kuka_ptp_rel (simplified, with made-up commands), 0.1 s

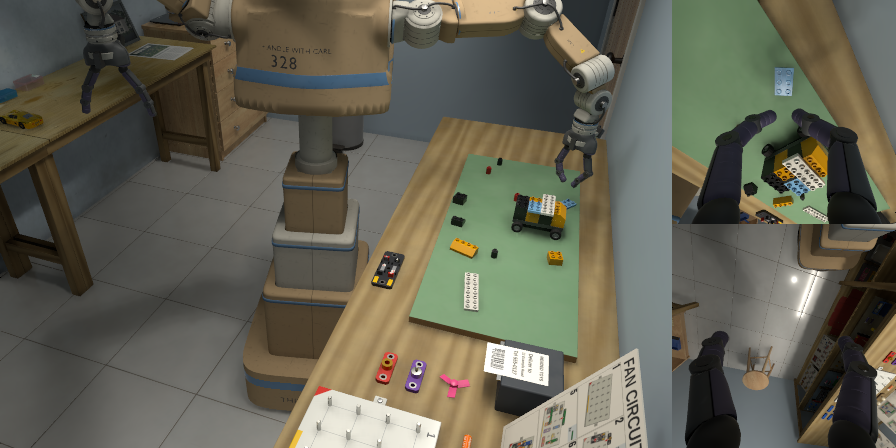R joints -38 147 44 85 -83 42 37, 404 -369 404, 0 0 -100, 0 100 0, 126, tips 0 -74 146, 0 74 147. L joints 57 104 -98 73 -53 19 -74, 88 714 112, 0 -1 -100, 75 66 -1, 17, tips 0 17 146, 0 -16 146. Torso joints 587. Base. Camera 1495 220 892, -82 -9 -57, -11 99 0

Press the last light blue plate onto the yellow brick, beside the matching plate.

L: PTP_REL {A1 -0.52, A2 -1.36, A3 -2.89, A4 -1.37, A5 3.52, A6 1.11, A7 -0.14}
L: GRIP(17.3)
